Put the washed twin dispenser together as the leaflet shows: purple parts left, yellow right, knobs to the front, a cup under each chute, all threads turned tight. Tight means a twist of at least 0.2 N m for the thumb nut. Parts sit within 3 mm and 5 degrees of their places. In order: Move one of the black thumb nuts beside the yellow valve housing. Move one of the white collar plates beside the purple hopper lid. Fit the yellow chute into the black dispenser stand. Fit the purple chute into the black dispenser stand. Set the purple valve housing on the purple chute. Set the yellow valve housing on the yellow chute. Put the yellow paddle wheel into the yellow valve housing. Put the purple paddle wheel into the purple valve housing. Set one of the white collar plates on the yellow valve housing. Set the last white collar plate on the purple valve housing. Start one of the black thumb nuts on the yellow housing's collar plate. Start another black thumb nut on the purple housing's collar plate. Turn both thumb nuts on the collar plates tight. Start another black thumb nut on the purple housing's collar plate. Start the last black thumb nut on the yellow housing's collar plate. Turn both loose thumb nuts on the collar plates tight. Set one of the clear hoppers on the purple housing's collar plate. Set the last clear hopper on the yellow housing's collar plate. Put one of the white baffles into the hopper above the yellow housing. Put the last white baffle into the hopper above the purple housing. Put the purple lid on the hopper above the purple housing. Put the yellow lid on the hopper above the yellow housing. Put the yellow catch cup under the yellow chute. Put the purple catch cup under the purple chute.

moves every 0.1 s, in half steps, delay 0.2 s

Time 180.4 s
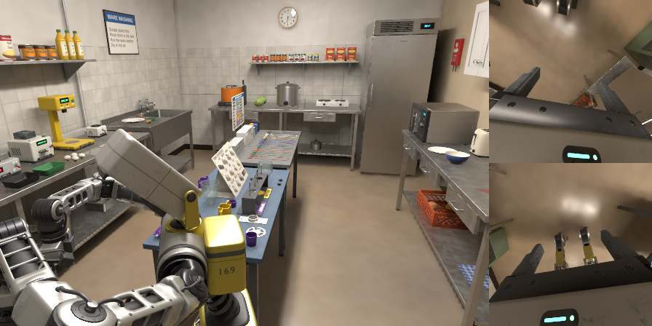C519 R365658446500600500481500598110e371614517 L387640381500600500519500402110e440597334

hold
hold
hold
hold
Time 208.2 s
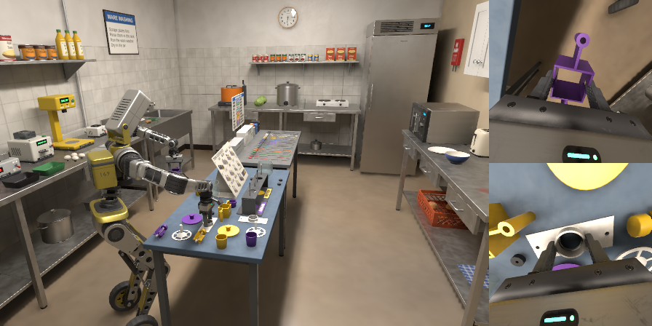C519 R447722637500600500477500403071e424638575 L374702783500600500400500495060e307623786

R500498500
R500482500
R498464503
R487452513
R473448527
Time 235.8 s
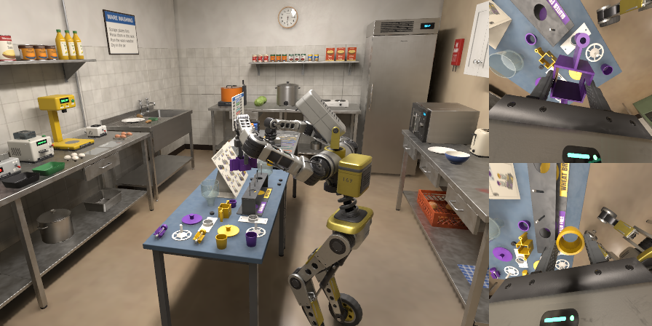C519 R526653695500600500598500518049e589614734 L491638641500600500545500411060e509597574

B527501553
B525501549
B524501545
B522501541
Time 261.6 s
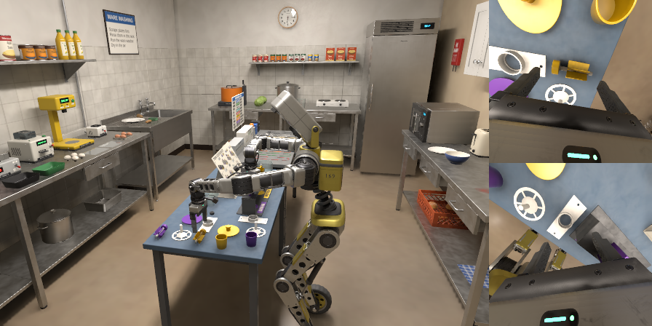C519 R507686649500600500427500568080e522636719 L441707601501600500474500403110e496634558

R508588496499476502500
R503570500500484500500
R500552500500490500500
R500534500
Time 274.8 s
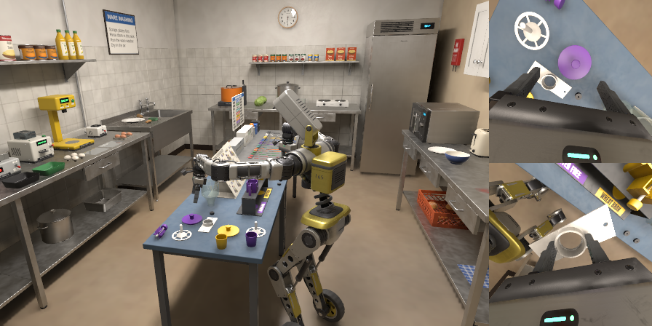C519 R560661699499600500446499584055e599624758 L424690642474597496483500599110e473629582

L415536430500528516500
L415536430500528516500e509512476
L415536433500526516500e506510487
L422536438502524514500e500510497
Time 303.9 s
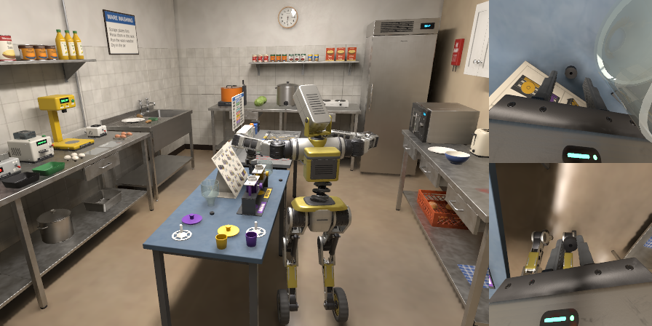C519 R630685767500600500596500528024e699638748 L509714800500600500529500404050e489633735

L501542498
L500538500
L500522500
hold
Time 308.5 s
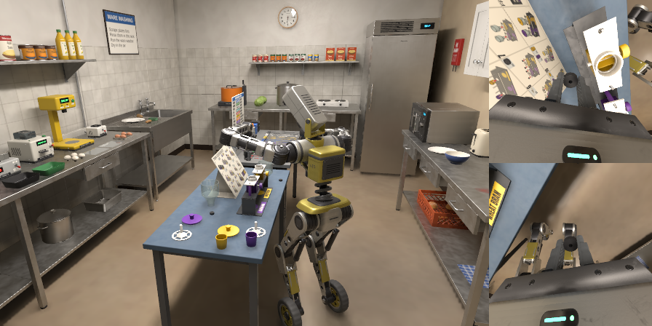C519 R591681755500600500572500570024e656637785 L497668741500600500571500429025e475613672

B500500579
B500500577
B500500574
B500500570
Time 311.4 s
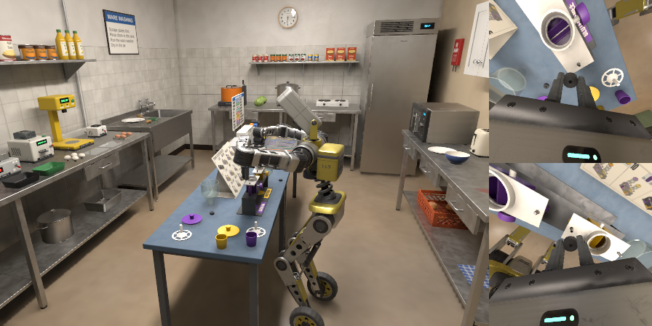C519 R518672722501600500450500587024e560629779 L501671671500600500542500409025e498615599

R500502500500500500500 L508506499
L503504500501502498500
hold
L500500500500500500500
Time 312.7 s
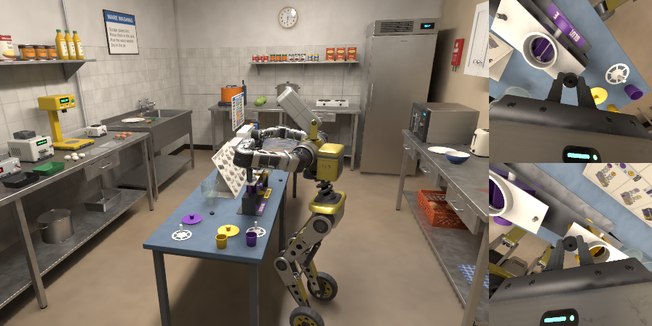C519 R517676722500600500448500585024e559631779 L504675671500600500529500404025e497617599

hold
hold
R500506500 L500506500
R500512500500508500500 L500510500500508500500
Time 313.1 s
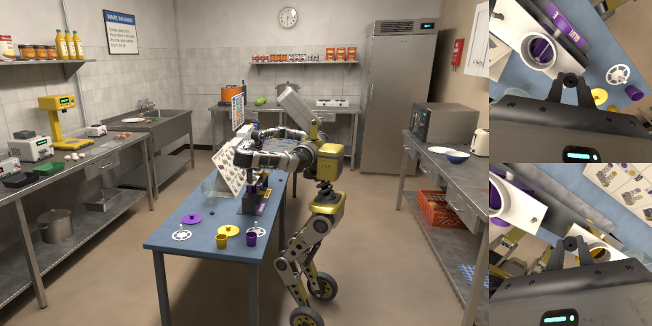C519 R517676722500600500448500585024e559631779 L504676671500600500529500404025e497617599

R500510500500548500500 L499508502500542500500e499500502
R500502500500588500500 L499504502500578500500e499500502
R500502500500608500500 L499500502500594500500
R501502498500612500500 L499500502500598500500
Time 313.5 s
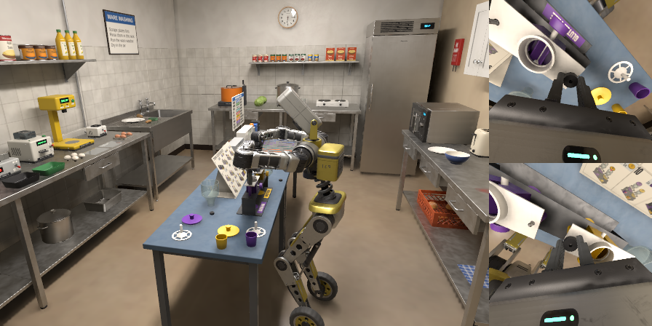C519 R517678722500600500470500595024e559632779 L504678671500600500508500400025e497618599

R501500498500612500500 L499500502502600501500
R500500497500612500500 L499500502502600501500e500502500
R500500497500612500500 L499500502500600500500
R500500497500612500500 L499500502500600500500
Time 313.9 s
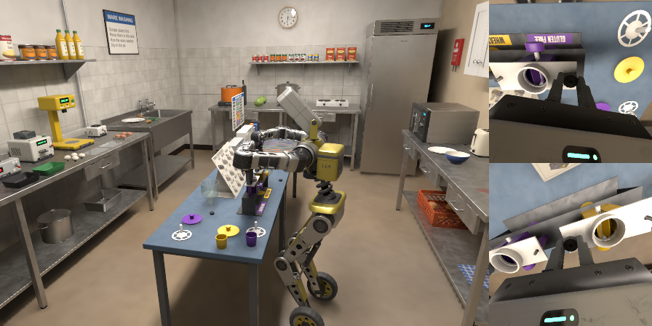C519 R517678722500600500551500586024e559631779 L504678671500600500438500421025e497619599

R500502497500612500500 L497500500502600501500
R500502497500612500500 L497500500502598501500e501502498
R500500497500612500500 L497500500500598500500
R500500497500612500500 L497500500500600500500
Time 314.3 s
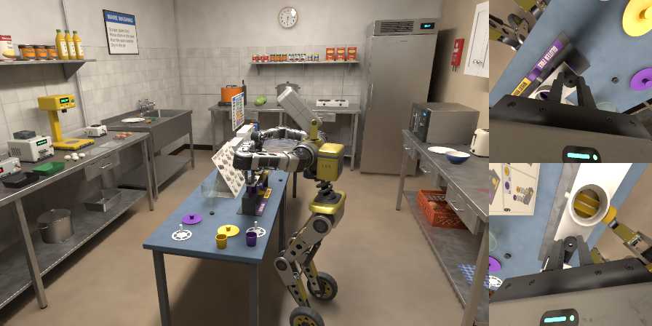C519 R517678722500600500598500518024e559631779 L504678671500600500401500485025e496620599

R498500496500612500500 L497500500502600501500
R498500496502612501500 L497500500502598501500e500502500
R497500498502612501500 L497500500500598500500
R497502498499612502500 L497500500502598501500
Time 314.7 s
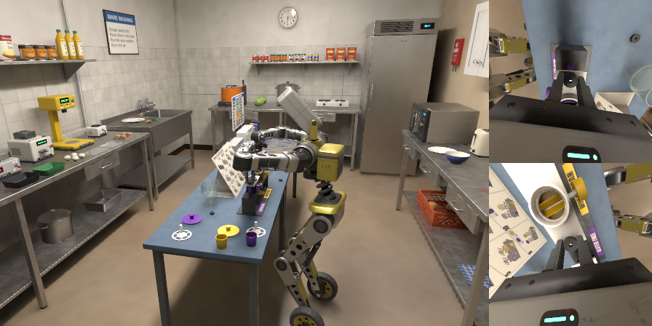C519 R517678722501600500578500438024e559631779 L505678671500600500418500557025e496622599

R497500498500614503500e502490501 L497500500502598501500
R497500498502612501500 L497500500500600500500
R497500498500612500500 L496500502500600500500e499502502
R497500498500612500500 L496500502502598501500
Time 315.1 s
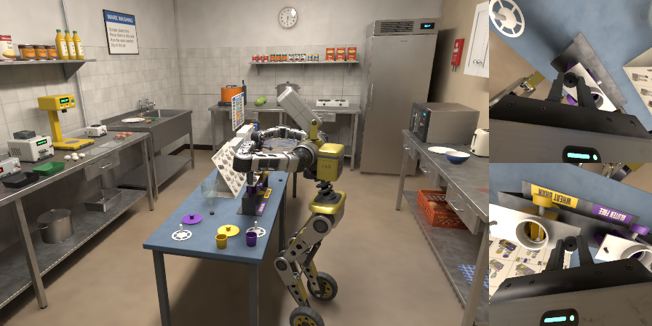C519 R517678722500600500505500400024e560629779 L505678671500600500478500597025e496623599

R496500499502612501500 L497500500502598501500
R497500500502612501500 L497500500502600501500e501500498
R497500500502614501500 L497500500500600500500
R497500500500614500500 L497500500500598500500
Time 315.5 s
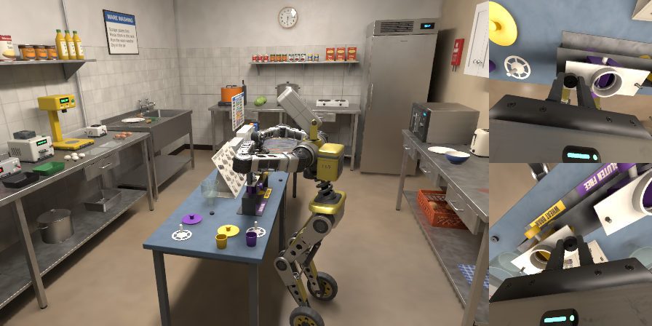C519 R517678722500600500428500430024e560629779 L504678671500600500550500586024e496624599

R497500500500612500500 L497500500502598501500
R497500500502604501500 L497500500502592501500
R497500500500566500500 L497500500500558500500
Le500494503
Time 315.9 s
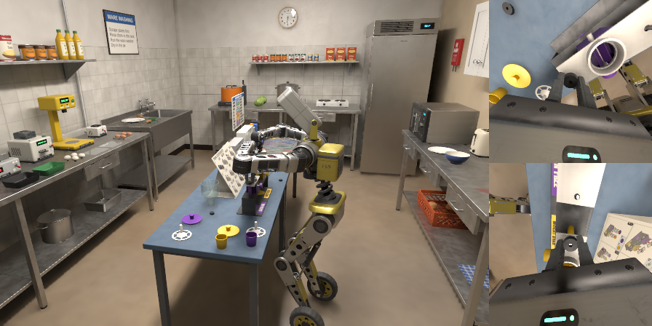C519 R517678722500600500400500507024e560628779 L504678671500600500596500530024e496625599

hold
R500500500500500500500
hold
hold
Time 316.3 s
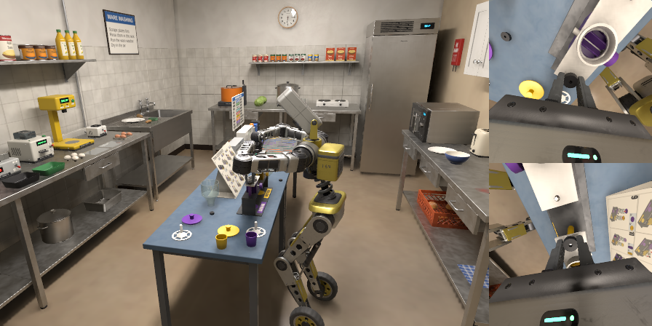C519 R517678722500600500404500527024e560628779 L504678671500600500599500513024e496624599

L500500500500500500500
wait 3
R500500500500452500512 L499500502500450500512
R499500502500402500500 L499500502500402500500
R499500502500386500500 L497500500500386500500e501494498
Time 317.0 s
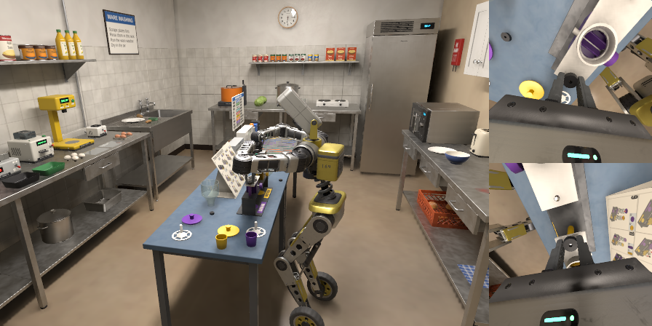C519 R517678722500600500400500502036e560628780 L504678671500600500593500537036e496625599

R500500500500384500500 L500500500500386500500
R501500498500384500500 L500500500500384500500
R500500497500384500500 L500500500500384500500e501490498
R500500500500384500500 L500500500500386500500
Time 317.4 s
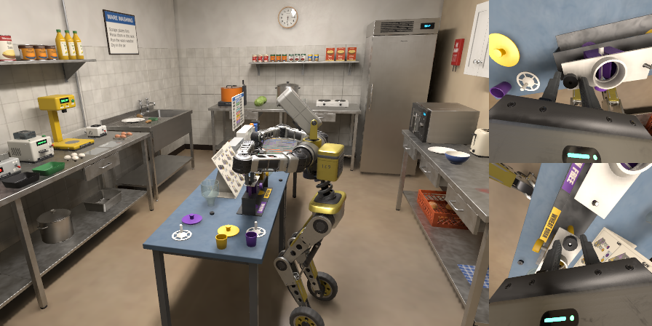C519 R517678722500600500426500432036e560629779 L504678671500600500542500591036e496624599

R500500500500386500500 L500500500500386500500
R500502500500386500500 L500502500500384500500
R500502500500384500500 L500500500500384500500e502492501
R500500500500384500500 L500500500500386500500
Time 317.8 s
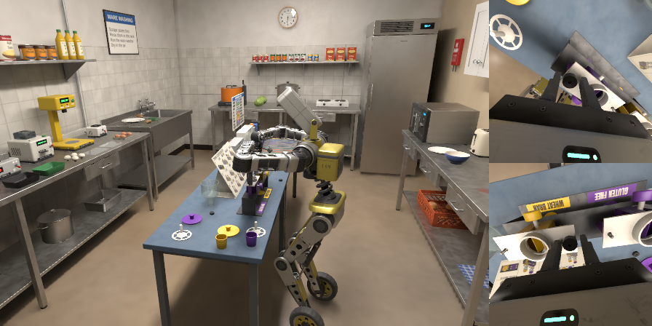C519 R517678721500600500505500400036e559630779 L504678671500600500457500590036e496623599

R500498500500384500500 L500500500500386500500
R500500500500384500500 L500500500500386500500
R500500500498384499500 L500500500500384500500e502488501
R500500500498386499500 L500500500500384500500
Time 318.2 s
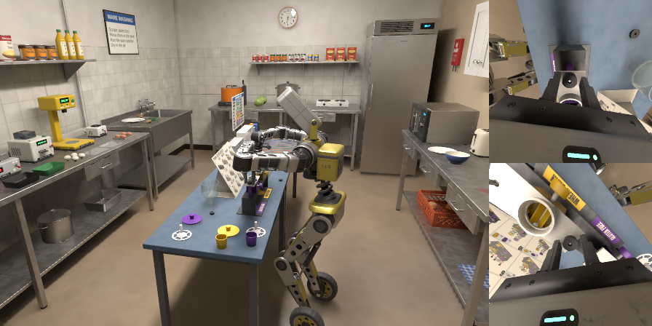C519 R517678721500600501580500440036e559631779 L504678671500600500403500526036e496622599

R500500500500386500500 L500500500501386498500
R500500500500384500500 L500500500501386498500
R500500500500384500500 L500500500500384500500e502488501
R500500500500384500500 L500500500498384499500
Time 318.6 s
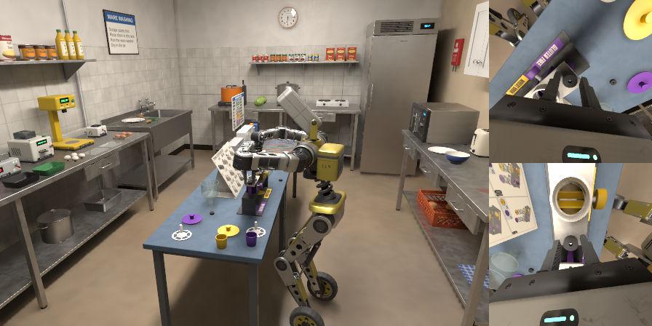C519 R517678721500600500597500523036e559632779 L504678671500600500418500442036e497620599

R500500500500384500500 L502500501500386500500
R500500500500386500500 L500500500500386500500
R500500500500386500500 L500498500500384500500e502492501
R500500500500384500500 L500498500500384500500
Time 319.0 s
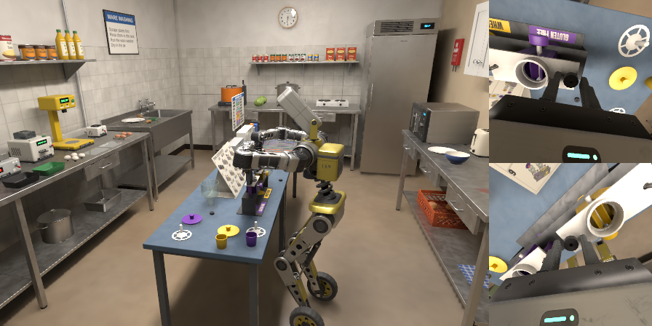C519 R517678721500600500545500589036e559632779 L504678671500600500491500400036e497619599

R500500500500384500500 L500500500500386500500
R500500500500384500500 L500502500500386500500e502492501
R500500500500400500464 L500500500500400500464
R500500500500482500500 L500500500500482500500
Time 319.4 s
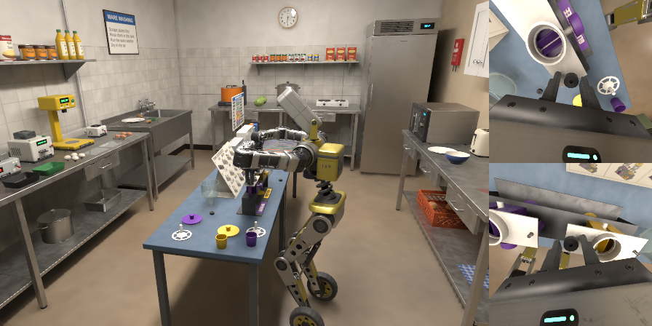C519 R517678721500600500460500592036e559633779 L504678671500600500571500429036e497617600

R499500502500568500500 L498500503503568500500
R500500500500608500500 L499500502503608500500e501504496
R500500500500616500500 L499500502502618501500
R500500500500616500500e498492499 L499500502502618501500
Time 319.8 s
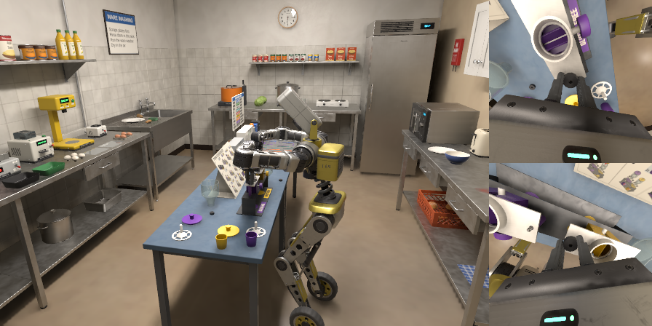C519 R517678722500600500486500599024e559633779 L504678671500600500550500413025e497617599

R501500498500616500500 L499500502500616500500
R500500497500616500500 L499500502500616500500
R500500497500616500500 L499500502502616501500
R500500497500616500500 L499500502502616501500e501502498
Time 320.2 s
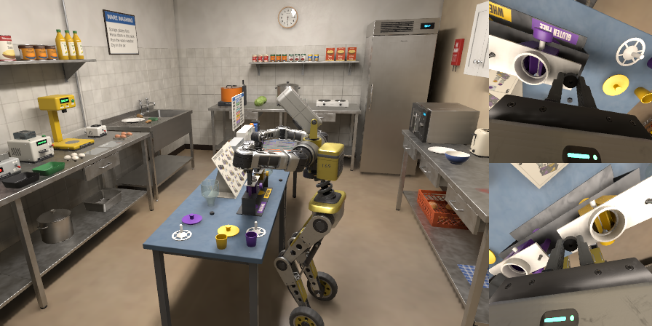C519 R517678722500600500568500574024e559632779 L504678671500600500465500406025e496619599

R500500497500616500500e502494501 L499500502500616500500
R500500497500614500500 L499500502500616500500
R500500497499614502500 L499500502500616500500
R500500497499616502500 L497500500501616498500
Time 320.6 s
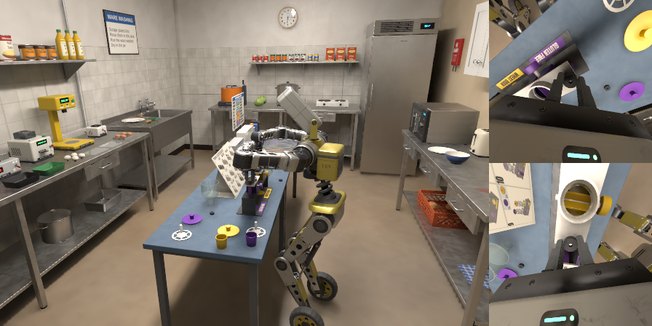C519 R517678722500600501600500495024e559631779 L504678671500600500405500468025e496620599

R498500499500616500500 L497500500501616498500
R497500498500616500500 L497500500502614501500e501502498
R497500498500616500500 L497500500502614501500
R497500498502616501500 L497500500500616500500
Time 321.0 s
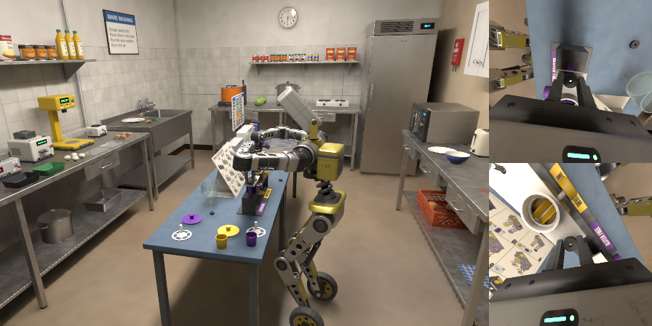C519 R517678722501600500560500420024e559631779 L505678671500600500414500552025e496621599

R497500498502616501500 L497500500502616501500
R498500499502616501500 L496500502502616501500e500502500
R498500499502616501500e502488501 L496500502502616501500
R497500500502614501500 L496500502502614501500
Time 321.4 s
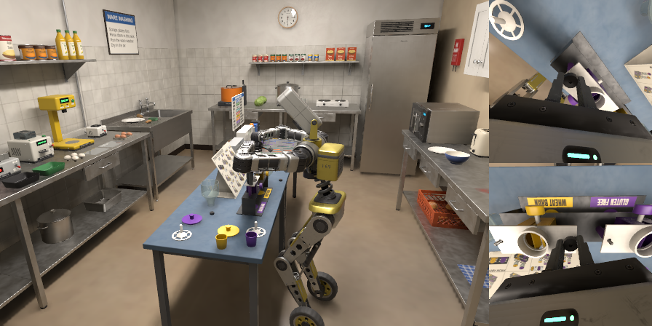C519 R517678722501600500477500403024e559631779 L505678671500600500485500599025e496623599

R497500500500614500500 L496500502502614501500
R497500500500616500500 L496500502502616501500
R497500500500616500500 L496500502502616501500e500502500
R497500500500616500500 L496500502502616501500
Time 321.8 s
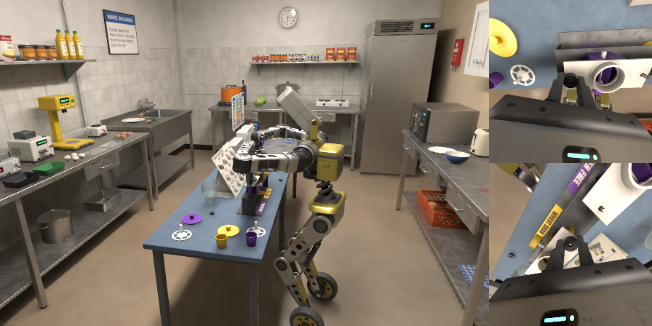C519 R517678722500600500411500455024e560629779 L505678671500600500566500575025e496624599

R497500500500608500500 L498500503502608501500
R498500499500568500500 L498500503500566500500
R500500500500524500500 L498500503500524500500
hold
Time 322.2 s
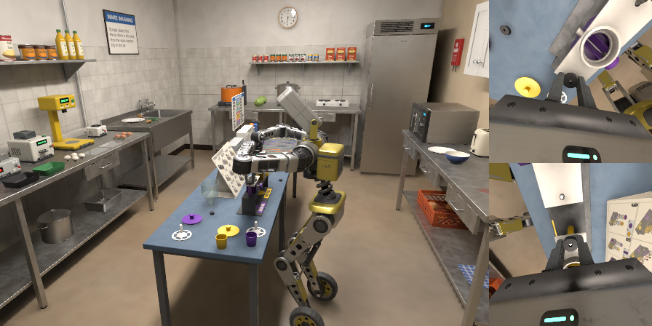C519 R517678722500600500403500525024e560628780 L504678671500600499599500513025e496625600

hold
L500500500500500500500
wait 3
R500500500500452500512 L499500502503450500511
R500500500500404500500 L498500503503400500500
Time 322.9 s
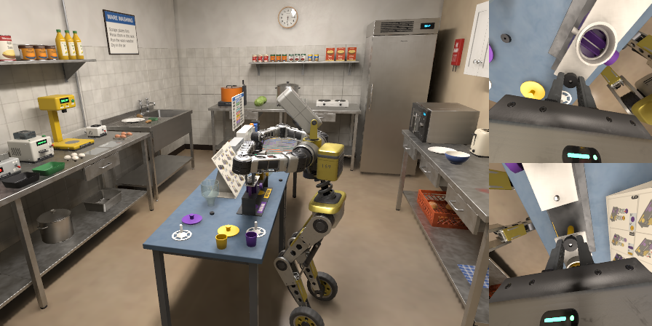C519 R517678722500600500404500527024e560628780 L504678671500600499599500510025e496625600

R500500500500386500500 L498500503500384500500e500492500
R499500502500384500500 L500500500498384499500
R500500500500384500500 L501500498500384500500
R498500499500384500500 L500500500500384500500
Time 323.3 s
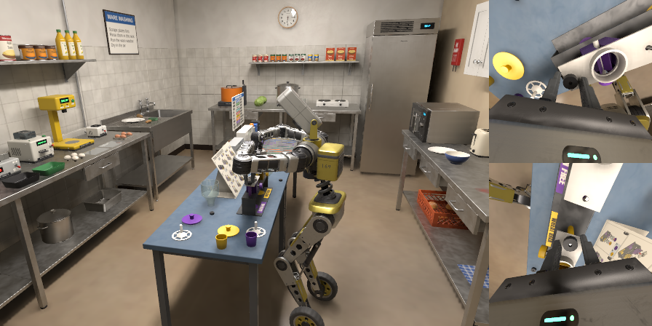C519 R517678722500600500413500450036e560629779 L504678671500600500562500579036e496624599

R500500500500384500500 L500500500500386500500e501492498
R500500500500386500500 L500500500500386500500
R500500500500386500500 L500500500498384499500
R500500500500384500500 L500500500498384499500
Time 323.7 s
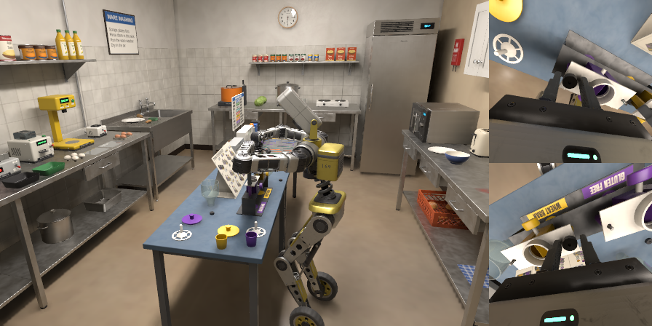C519 R517678722500600500483500401036e559630779 L504678671500600501480499598036e496623599

R500500500500384500500 L500500500500384500500e502490501
R500500500500384500500 L500500500500384500500
R500500500500384500500 L500500500500384500500
R500500500498386499500 L500500500500386500500
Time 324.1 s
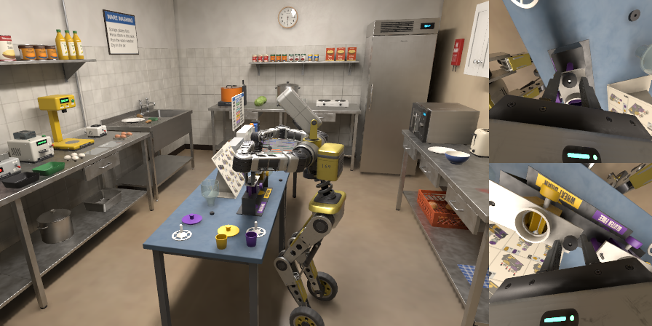C519 R517678722500600501565500424036e559631779 L504678671500600500411500546036e496622599

R500500500498386499500 L500500500500386500500e502490501
R500500500500384500500 L500500500500384500500
R500502500500384500500 L500500500500384500500
R500502500500384500500 L500500500498384499500
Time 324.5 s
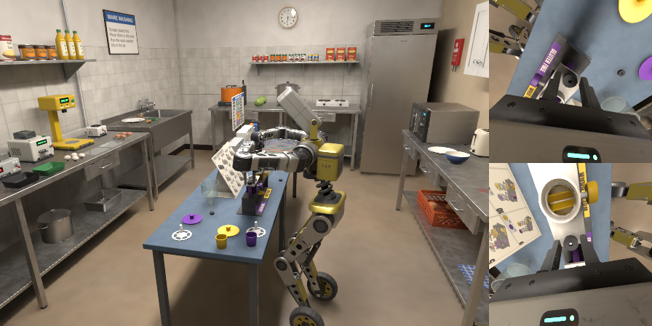C519 R517678722500600500600500501036e559632779 L504678671499600500408500462036e496621599

R500500500500384500500 L500500500498384499500e500490503
R500500500500386500500 L500500500500386500500
R500500500500386500500 L500500500502386501500
R500500500500384500500 L500500500500384500500e501492498
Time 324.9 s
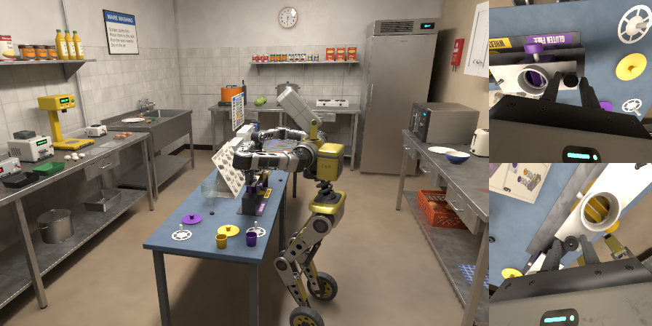C519 R517678722500600500564500577036e559632779 L504678671500600500470499405036e496620600

R500500500500384500500 L500500500501384498500
R500500500500384500500 L500500500500384500500
R500500500500384500500 L500500500500384500500
R500500500500402500464 L500500500500400500464e503490500
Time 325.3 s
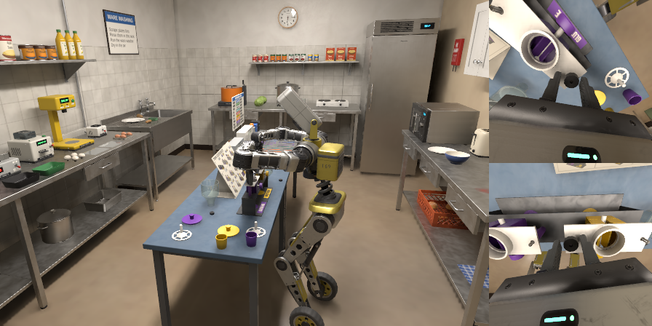C519 R517678722500600500481500598036e559633779 L504678671500600500554500416036e497619599

R500500500500482500500 L500500500500482500500
R500498500500568500500 L500500500500570500500
R500498500500608500500 L499498502502610501500
R500498500500616500500e500490500 L499498502502616501500e500502497
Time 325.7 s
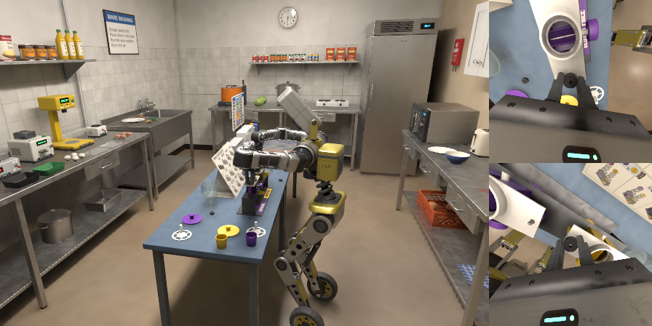C519 R517679722500600500476500597025e559633779 L504678671500600500559499419025e497618599

R500498500500616500500 L499498502502618501500
R501498498500616500500 L499500502502616501500
R501498498500616500500 L499500502500616500500
R500498497500616500500 L499500502500616500500e498504499
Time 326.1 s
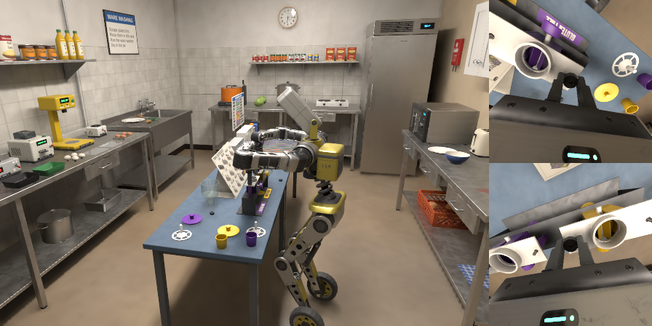C519 R517679722500600500551500586025e559632779 L504678671500600500486500401025e497620599

R500498497500614500500 L499500502500616500500
R500498497500614500500 L499500502500616500500
R500498497500616500500 L499500502501616498500e500502500
R500498497499616502500 L499500502501614498500
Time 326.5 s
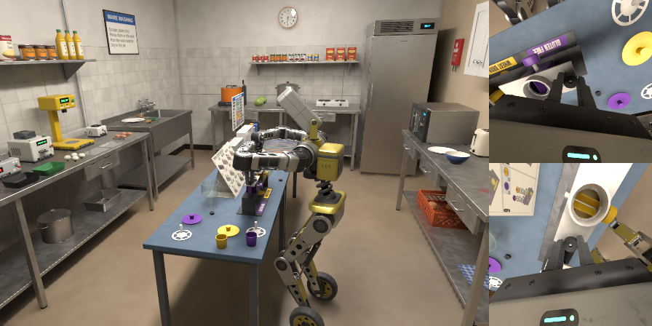C519 R517679722500600501600500506025e559631779 L504678671500600499409500458025e496621599

R500498497499616502500 L497500500502614501500
R498498499500616500500 L497500500502616501500
R498498499500616500500 L497500500500616500500e499504502
R497498498499616502500 L497500500500616500500
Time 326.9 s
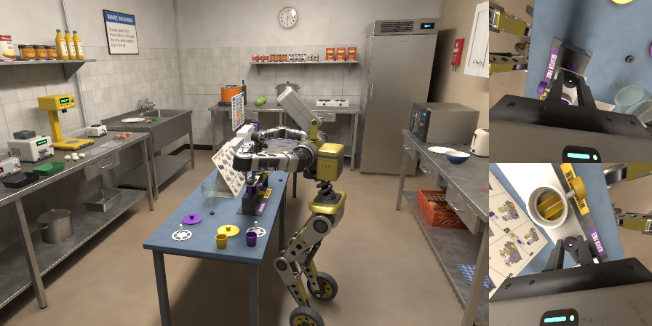C519 R517679722500600500576500435025e559631779 L505678671500600500405500532025e496623599

R497498498499614502500 L497500500502616501500
R497498498500614500500 L497500500502614501500e501500498
R498498499500616500500 L497500500500614500500
R498498499502616501500e502486501 L496500502500616500500
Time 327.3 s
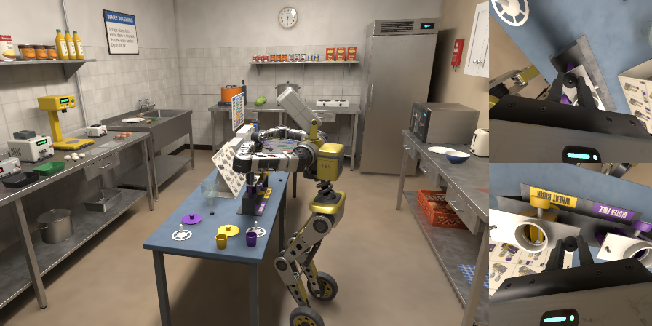C519 R517679722501600500499500400025e559631779 L505678671500600500464500593025e496623599

R498498499502616501500 L496500502502616501500
R498498499500616500500 L496500502502616501500
R498498499500616500500 L496500502502616501500
R498498499500616500500 L496500502502616501500e500500503
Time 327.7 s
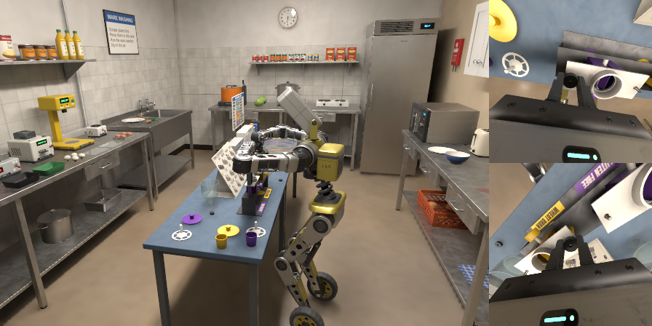C519 R517679722500600500422500437025e560629779 L505678671500600500548500587025e496625599

R498498499500616500500 L497500500502614501500
R497498500500608500500 L499500502500606500500
R499498502500566500500 L499500502500568500500
R499498502500524500500
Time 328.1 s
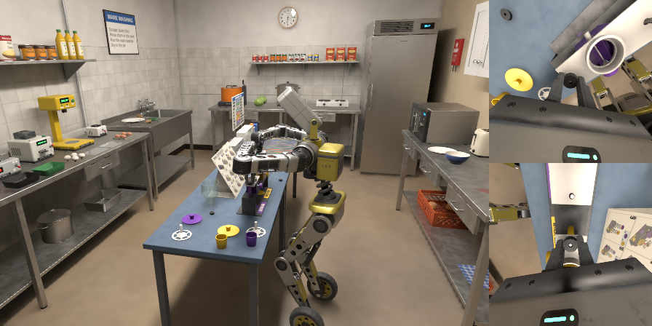C519 R517679722500600500401500517025e560628779 L504679671500600500598500522025e496626599

hold
hold
R500498500500452500512 L497500500500450500511
R500498500500402500500 L497500500500402500500e501492498
